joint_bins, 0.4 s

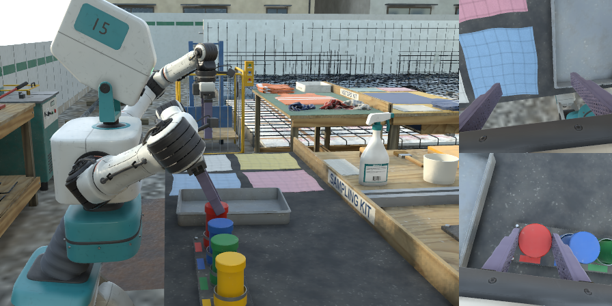R joints 125 45 -88 140 -79 91 -86, 342 -147 125, 43 0 -90, 1 -100 0, 59. L joints 142 58 -102 105 -55 113 -129, 348 293 228, 0 0 -100, 0 -100 0, 128. Torso joints 216. Base. Camera 232 -1326 558, 12 96 -24, 99 -12 0

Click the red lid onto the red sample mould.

125 127 126 131 123 126 131 103 128 128 128 128 128 128 128 255 128 128 128 128
